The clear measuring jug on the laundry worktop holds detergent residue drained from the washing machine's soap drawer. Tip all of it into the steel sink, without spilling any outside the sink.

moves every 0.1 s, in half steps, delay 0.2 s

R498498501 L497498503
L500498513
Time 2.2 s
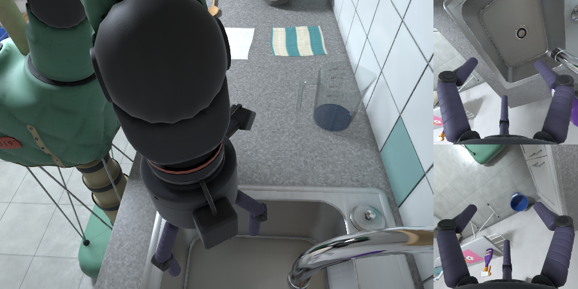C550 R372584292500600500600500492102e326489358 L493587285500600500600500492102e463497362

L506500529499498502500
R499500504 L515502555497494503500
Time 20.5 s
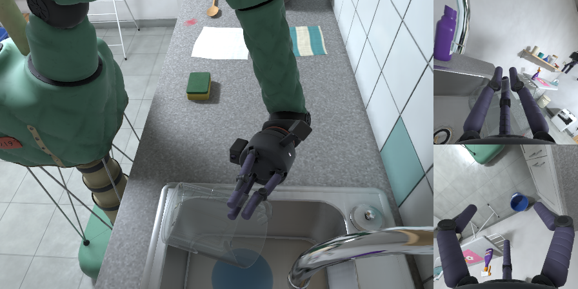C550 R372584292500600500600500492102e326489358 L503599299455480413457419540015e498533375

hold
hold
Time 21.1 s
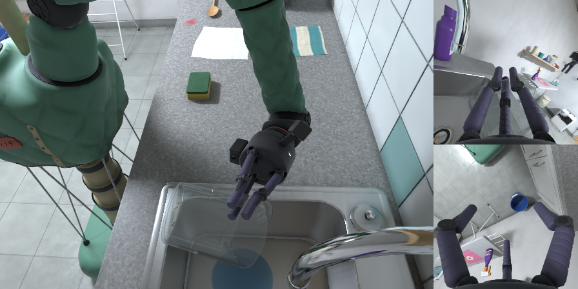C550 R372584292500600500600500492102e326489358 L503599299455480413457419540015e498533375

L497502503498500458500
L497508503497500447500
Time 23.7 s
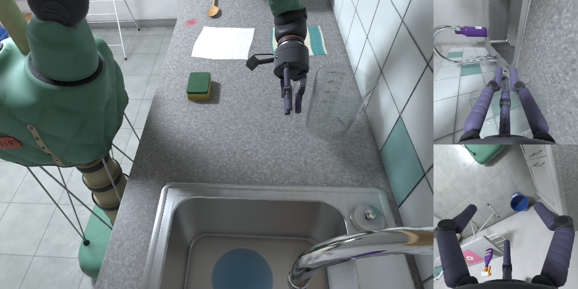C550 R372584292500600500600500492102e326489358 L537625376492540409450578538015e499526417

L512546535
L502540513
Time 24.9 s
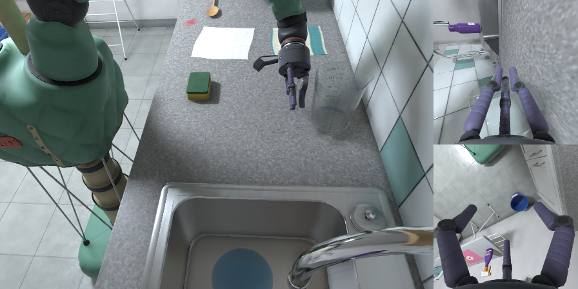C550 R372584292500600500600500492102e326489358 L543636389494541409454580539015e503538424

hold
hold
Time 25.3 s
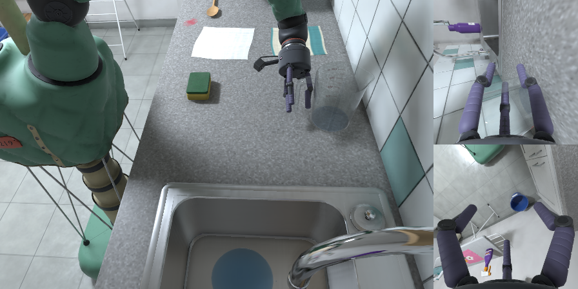C550 R372584292500600500600500492102e326489358 L543636389494540409453579538044e503539424

L494488527
L495476551
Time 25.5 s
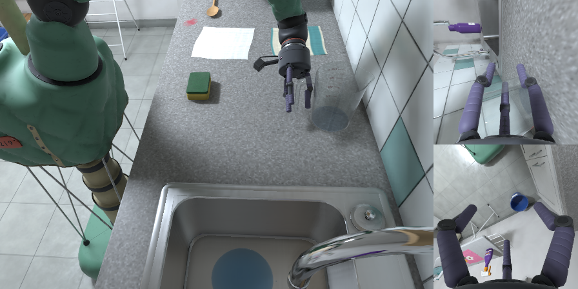C550 R372584292500600500600500492102e326489358 L543636389494540409453579538044e503539424

L498466570
L501452588
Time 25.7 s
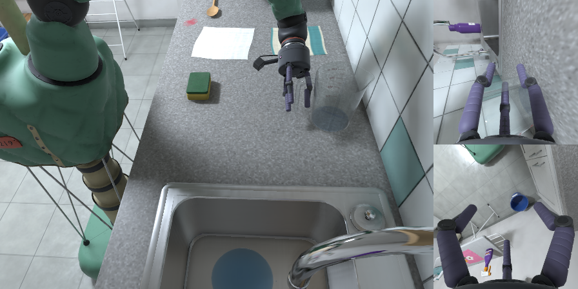C550 R372584292500600500600500492102e326489358 L543636391494540409453579538044e503539425

L502440597
L501434594
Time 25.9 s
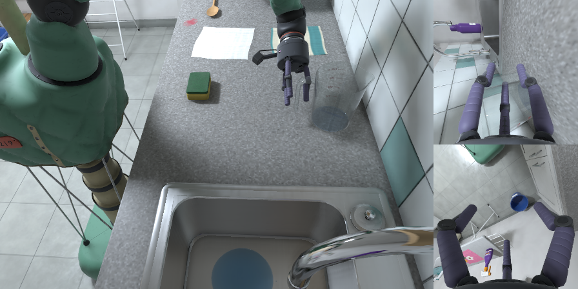C550 R372584292500600500600500492102e326489358 L543634395494540409453579538044e502538427

L501434586
L500442571
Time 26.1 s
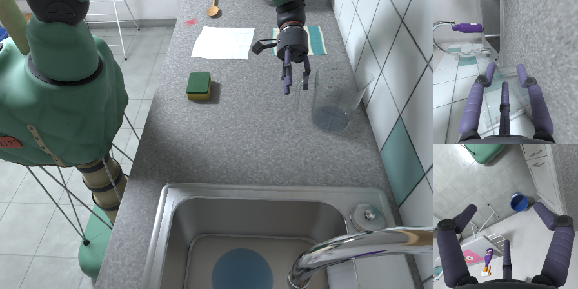C550 R372584292500600500600500492102e326489358 L543630403494540409452579538044e501536431

L500454554
L500470535498500499500
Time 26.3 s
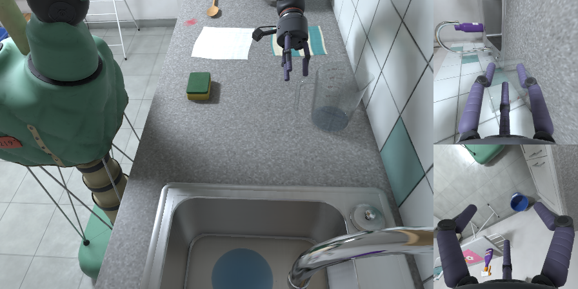C550 R372584292500600500600500492102e326489358 L543624410494540409453579538044e499534434

hold
hold
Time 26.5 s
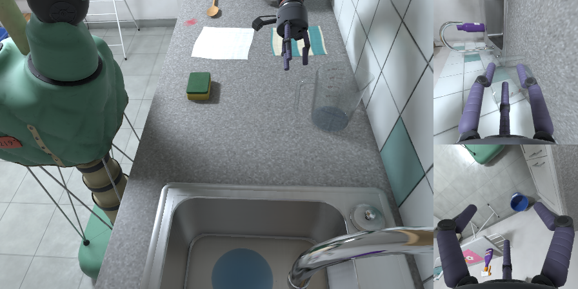C550 R372584292500600500600500492102e326489358 L544620415494540409453579538044e498533436

hold
hold
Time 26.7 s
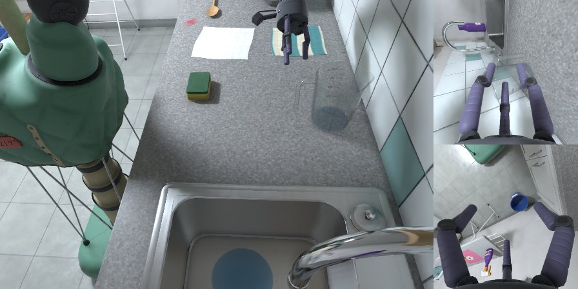C550 R372584292500600500600500492102e326489358 L544619417494540409453579538044e497533436

hold
hold
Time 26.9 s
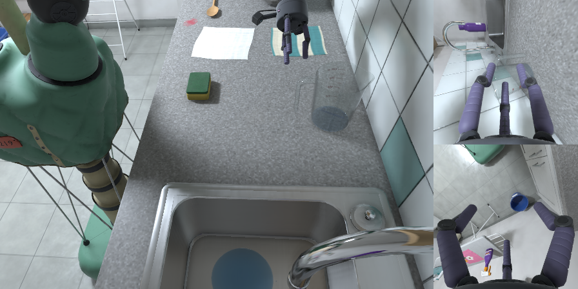C550 R372584292500600500600500492102e326489358 L544618417494540408453580538044e497533437

hold
hold
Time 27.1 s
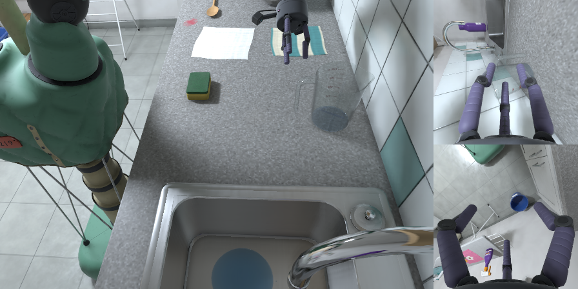C550 R372584292500600500600500492102e326489358 L544618417494540408453580538044e497533437

hold
hold
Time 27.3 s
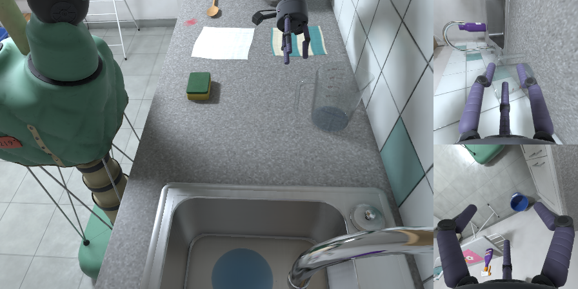C550 R372584292500600500600500492102e326489358 L544618417494540408453580538044e497533437

hold
hold
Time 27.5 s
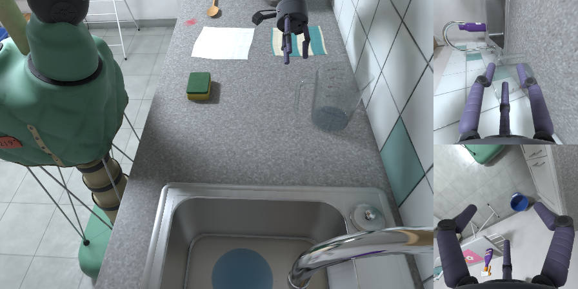C550 R372584292500600500600500492102e326489358 L544618417494540408453580538044e497533437

hold
hold
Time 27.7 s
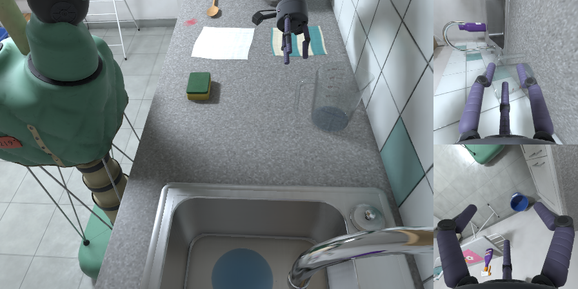C550 R372584292500600500600500492102e326489358 L544618417494540408453580538044e497533437

hold
hold
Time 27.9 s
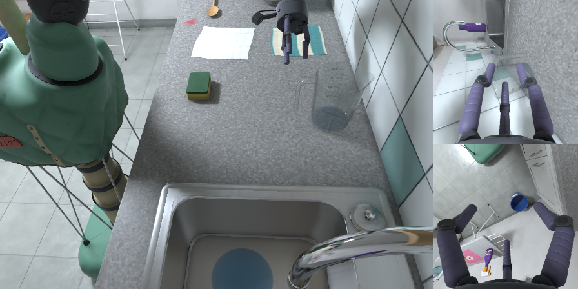C550 R372584292500600500600500492102e326489358 L544618417494540408453580538044e497533437

hold
hold
